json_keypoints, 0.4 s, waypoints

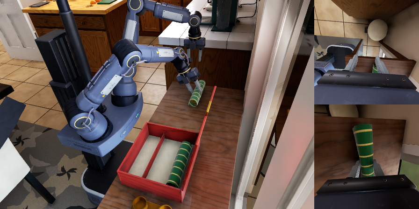R 470 228 43, 47 0 -88, 88 1 47, 37. L 406 417 132, 0 0 -100, 100 1 0, 53. Base. Camera 706 -702 719, -36 70 -62, 92 39 -9
{"right": {"points": [413.5, 228.0, 149.0, 444.4, 227.9, 29.6, 494.9, 228.5, 56.3]}, "left": {"points": [406.1, 417.2, 252.4, 442.8, 417.8, 132.4, 369.7, 416.7, 132.4]}, "base": [0.0, 0.0, 0.000]}

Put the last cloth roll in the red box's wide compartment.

{"right": {"points": [414.2, 211.7, 224.2, 446.7, 211.6, 105.7, 493.0, 212.2, 130.0]}, "left": {"points": [405.9, 416.9, 252.7, 442.6, 417.6, 132.7, 369.5, 416.5, 132.7]}}
